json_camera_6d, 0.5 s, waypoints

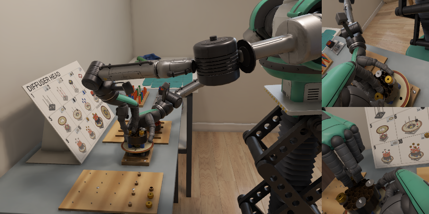R -76 109 936, -7 77 -63, -100 -2 9, 44, tips 18 6 125, 16 87 126, 6 44 72, -10 41 64, -21 39 58. L -101 72 881, 2 94 33, -57 28 -77, 8, tips 15 -34 124, 24 -56 126, 6 -57 124, -10 -40 60, -21 -40 55. Base. Camera 1296, -2 -94 -34
{"right": {"position": [-0.076, 0.109, 0.936], "rotation": [-0.054, -0.636, -0.770, -0.996, -0.021, 0.087], "gripper": 0.044, "thumb": [0.018, 0.006, 0.125], "index": [0.016, 0.087, 0.126], "middle": [0.006, 0.044, 0.072], "ring": [-0.010, 0.041, 0.064], "little": [-0.021, 0.039, 0.058]}, "left": {"position": [-0.101, 0.072, 0.881], "rotation": [0.819, 0.169, -0.548, -0.573, 0.283, -0.769], "gripper": 0.008, "thumb": [0.015, -0.034, 0.124], "index": [0.024, -0.056, 0.126], "middle": [0.006, -0.057, 0.124], "ring": [-0.010, -0.040, 0.060], "little": [-0.021, -0.040, 0.055]}, "base": [0.000, 0.000, 0.000]}

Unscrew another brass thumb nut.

{"right": {"position": [-0.076, 0.112, 0.937], "rotation": [-0.056, -0.632, -0.773, -0.996, -0.017, 0.087], "gripper": 0.044, "thumb": [0.015, 0.007, 0.125], "index": [0.015, 0.087, 0.126], "middle": [0.006, 0.044, 0.072], "ring": [-0.010, 0.041, 0.063], "little": [-0.021, 0.039, 0.058]}, "left": {"position": [-0.102, 0.072, 0.881], "rotation": [0.925, -0.154, 0.349, 0.380, 0.302, -0.874], "gripper": 0.000, "thumb": [0.017, -0.046, 0.120], "index": [0.022, -0.050, 0.123], "middle": [0.006, -0.052, 0.122], "ring": [-0.010, -0.041, 0.057], "little": [-0.022, -0.041, 0.051]}, "base": [0.000, 0.000, 0.000]}
